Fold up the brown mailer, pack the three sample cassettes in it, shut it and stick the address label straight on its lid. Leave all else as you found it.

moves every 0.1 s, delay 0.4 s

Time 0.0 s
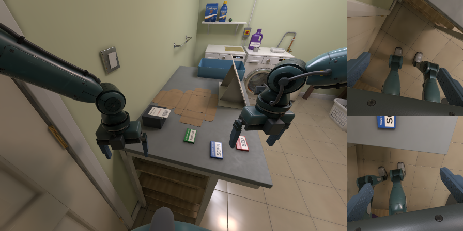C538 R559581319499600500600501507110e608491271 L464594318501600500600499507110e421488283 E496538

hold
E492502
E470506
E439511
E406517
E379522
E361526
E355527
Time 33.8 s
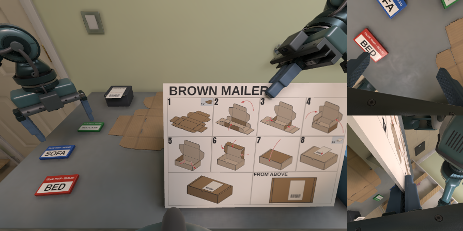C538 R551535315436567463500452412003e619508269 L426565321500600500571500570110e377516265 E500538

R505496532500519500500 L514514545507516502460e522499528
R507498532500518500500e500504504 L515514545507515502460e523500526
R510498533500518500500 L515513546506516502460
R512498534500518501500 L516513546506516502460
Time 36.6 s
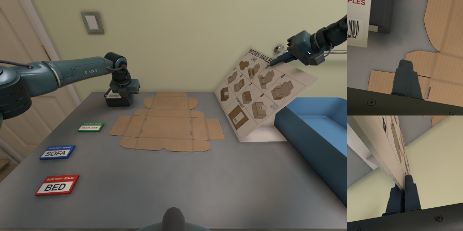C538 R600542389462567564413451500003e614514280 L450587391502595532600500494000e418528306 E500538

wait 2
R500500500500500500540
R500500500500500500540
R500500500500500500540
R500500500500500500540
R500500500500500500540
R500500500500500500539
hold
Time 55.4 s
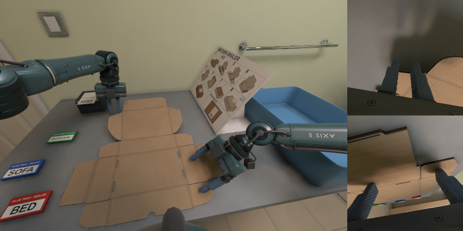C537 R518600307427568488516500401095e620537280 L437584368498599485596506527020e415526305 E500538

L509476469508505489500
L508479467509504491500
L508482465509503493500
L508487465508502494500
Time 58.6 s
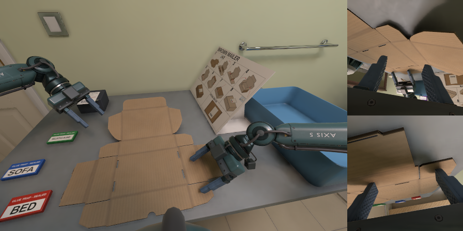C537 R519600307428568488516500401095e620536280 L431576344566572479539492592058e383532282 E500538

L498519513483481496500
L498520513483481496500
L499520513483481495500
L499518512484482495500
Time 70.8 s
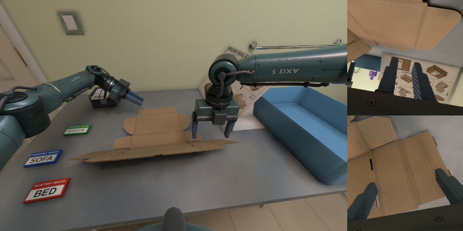C538 R530581328500600500600500500095e597513295 L466580381583556498501501600024e419542307 E500538

B496503505
B497502503
hold
B499501501
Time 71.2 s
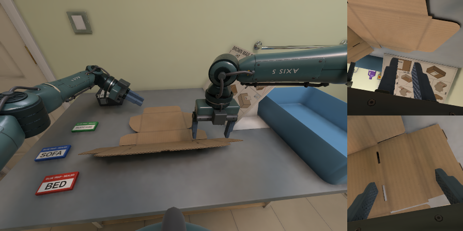C538 R530581328500600500600500500095e597513295 L466580381583556498501501600024e419542307 E500538

hold
hold
hold
B499501501
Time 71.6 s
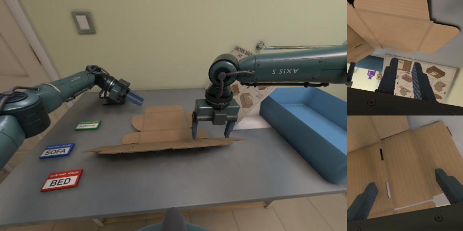C538 R530581328500600500600500500095e597513295 L466580381583556498501501600024e419542307 E500538

B498501502
B498501502
B498502502
B498502502
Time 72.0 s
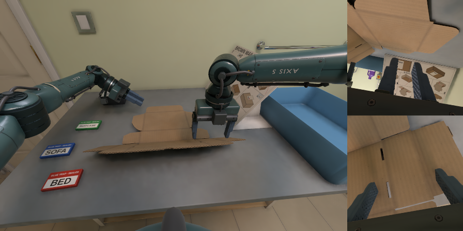C538 R530581328500600500600500500095e597513295 L466580381583556498501501600024e419542307 E500538

B498502502
B497502502
B497502503
B497502503
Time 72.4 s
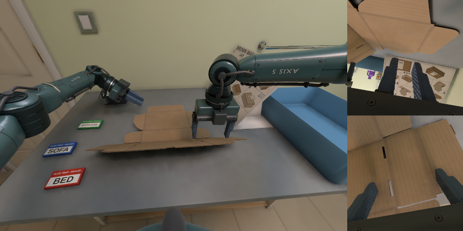C538 R530581328500600500600500500095e597513295 L466580381583556498501501600024e419542307 E500538

B497502504
B496503504
B496503504
B496503503
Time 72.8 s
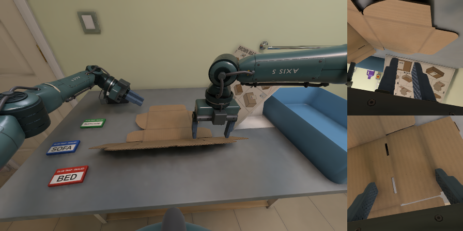C538 R530581328500600500600500500095e597513295 L466580381583556498501501600024e419542307 E500538

B497503504
B496503504
B496503504
B496503504
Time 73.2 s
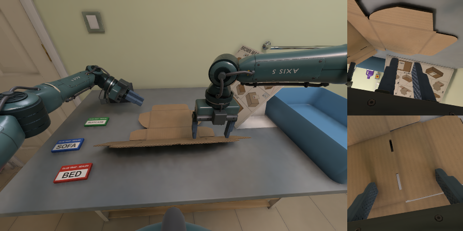C538 R530581328500600500600500500095e597513295 L466580381583556498501501600024e419542307 E500538

B496503504
B496503504
B496503504
B495504505
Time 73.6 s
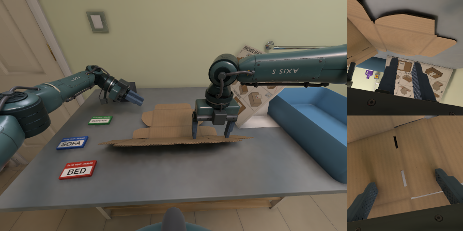C538 R530581328500600500600500500095e597513295 L466580381583556498501501600024e419542307 E500538

B495504505
B496503504
B496503504
B496503504
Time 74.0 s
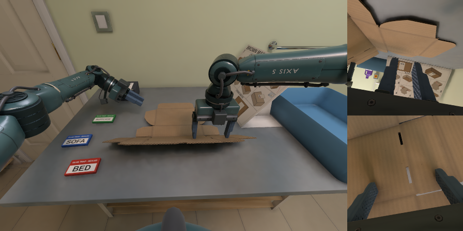C538 R530581328500600500600500500095e597513295 L466580381583556498501501600024e419542307 E500538

B496503504
B497503504
B497503503
B497502503
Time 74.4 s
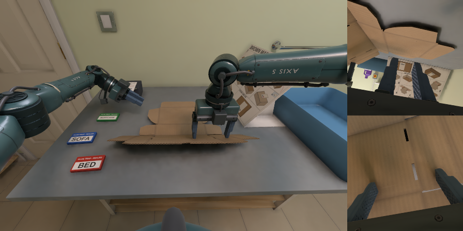C538 R530581328500600500600500500095e597513295 L466580381583556498501501600024e419542307 E500538

B496502503
B497502503
B497502503
B497502503
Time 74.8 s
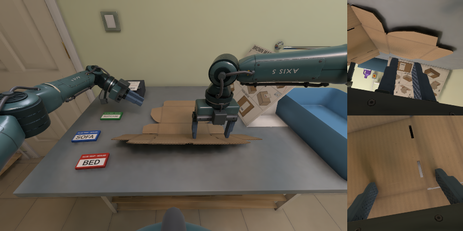C538 R530581328500600500600500500095e597513295 L466580381583556498501501600024e419542307 E500538

B498502503
B498502502
B498502502
hold
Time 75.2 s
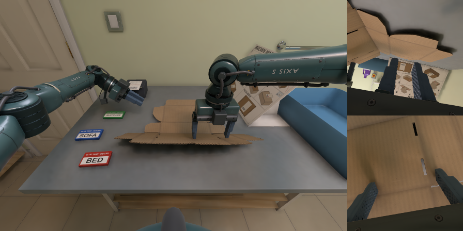C538 R530581328500600500600500500095e597513295 L466580381583556498501501600024e419542307 E500538

B499501501
hold
B499500501
hold
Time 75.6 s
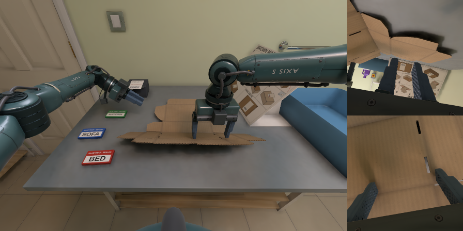C538 R530581328500600500600500500095e597514295 L466580381583556498501501600024e419542307 E500538

hold
hold
R497508495503501500500
R495516490507502500500
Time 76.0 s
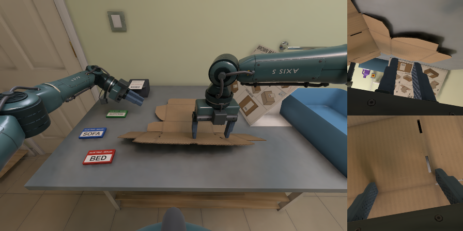C538 R530581328500600500600500500095e597513295 L466580381583556498501501600024e419542307 E500538

R495519489508502500500
R496520490508501500500
R497520492509500500500
R498521493509500500500
R498520495508500500500
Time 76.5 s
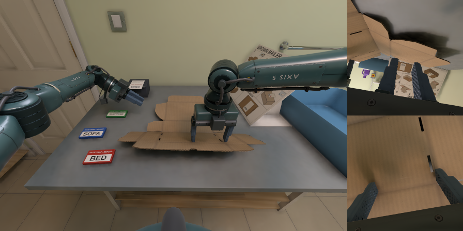C538 R529585325500600506600500498095e597514295 L466580381583556498501501600024e419542307 E500538

R498518496507500500500
R498517498505500500500e496503504
R499516499503500500500
R500514499
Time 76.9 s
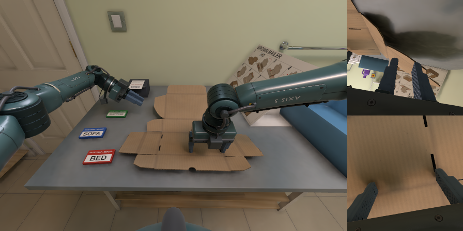C538 R528594321501598519600500497095e597516296 L466580381583556498501501600024e419542307 E500538

R500512499
R501513499
hold
hold
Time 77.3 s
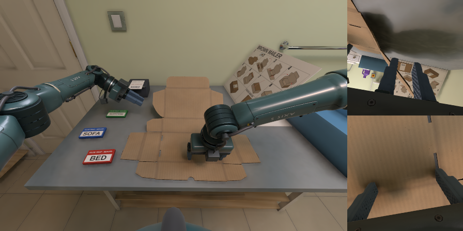C538 R527601320500597526600500497095e595518298 L466580381583556498501501600024e419542307 E500538

hold
L505503500501500503540
L509505499502501505540
L510505499502501506540
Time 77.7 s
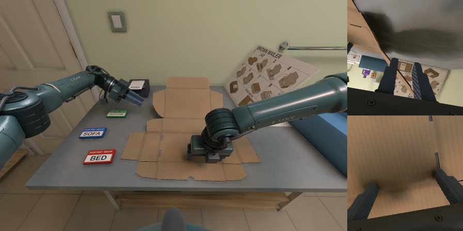C538 R527601321499596527600502497094e596519298 L466580381583556498501501600024e419542307 E500538

L511505499502500506532
L511505498502500506500
L511505498502501505500
L517503500501501503500
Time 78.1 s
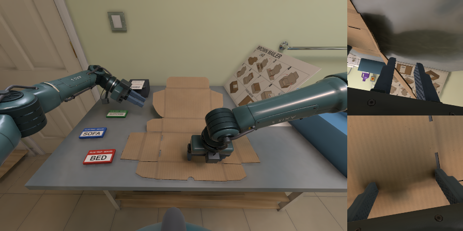C537 R527601321499596527600502497094e596519298 L468581380580560499502499600040e417541307 E500538

L524501500
L527500500
L525499499
L515490493499500501500
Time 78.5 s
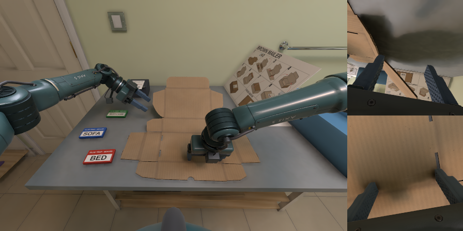C537 R527601321499596527600502497094e596519298 L474583379575567500503496600068e417538307 E500538

L506481486498500502500
L501478483498499503500
L500479481497500505500
L499481479497500506500e489474492
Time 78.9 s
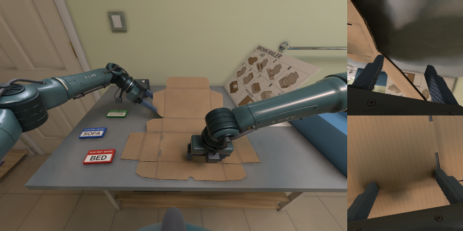C538 R527601321499596527600502497094e596519298 L485582378574567500504497600068e419537307 E500538

L499483478498500508500
L499485476498500510500
L499487474498501511500
L500490473497501512500
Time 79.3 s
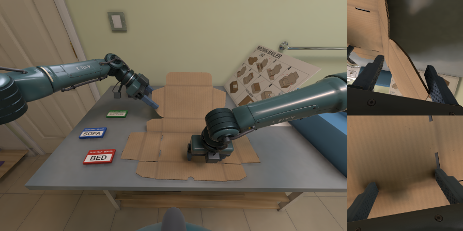C538 R527601321499596527600502497094e596519298 L485572370570572498503500600068e412526304 E500538

L500492475497501512500
L500496485499501508500
hold
hold
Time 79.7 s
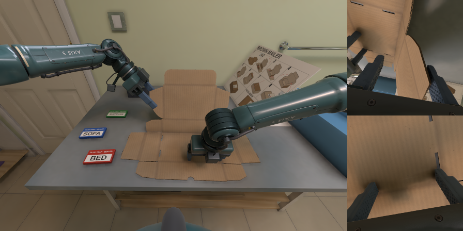C537 R527601321499596527600502497094e596519298 L485565358558581496503503600068e410515299 E500538

hold
L500501501
hold
hold
